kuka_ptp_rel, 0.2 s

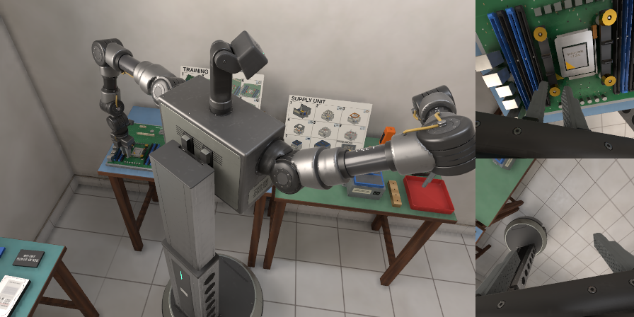R joints -15 130 15 114 -69 33 131, 400 -490 1321, 0 0 -100, 0 -100 0, 110. L joints -28 94 -75 105 13 -11 -82, 24 612 897, 0 0 -100, 16 -99 0, 22. Torso joints 930. Base. Camera -523 -547 2129, 53 44 -73, 67 -74 4

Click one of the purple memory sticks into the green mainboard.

R: PTP_REL {A1 -0.05, A2 -0.02, A3 -0.03, A4 -0.09, A5 0.01, A6 -0.01, A7 -0.09}
L: PTP_REL {A1 -0.50, A2 2.23, A3 -0.81, A4 2.42, A5 1.38, A6 -0.33, A7 0.14}
